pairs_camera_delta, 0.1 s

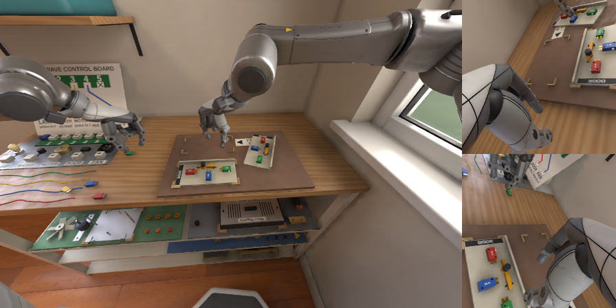R -49 -44 460, 0 75 66, -73 -45 51, 28, tips 14 21 134, 16 81 135, 7 48 79, -11 44 71. L -305 -28 480, 0 75 66, -68 48 -55, 15, tips 15 -28 134, 16 -73 135, 7 -47 80, -11 -43 71. Camera 416, 0 -75 -66

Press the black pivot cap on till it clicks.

R: position x=+20 y=-14 z=-14 rotation rx=-0.3 ry=+0.1 rz=-0.2 grip=-1 thumb thumb_x=-1 thumb_y=+0 thumb_z=+0 middle middle_x=+0 middle_y=+0 middle_z=+1 ring ring_x=+0 ring_y=+0 ring_z=+0 | L: position x=+0 y=+0 z=+0 grip=-1 thumb thumb_x=+0 thumb_y=-1 thumb_z=+0 index index_x=+0 index_y=+0 index_z=+0 middle middle_x=+0 middle_y=+0 middle_z=+0 ring ring_x=+0 ring_y=+0 ring_z=+0
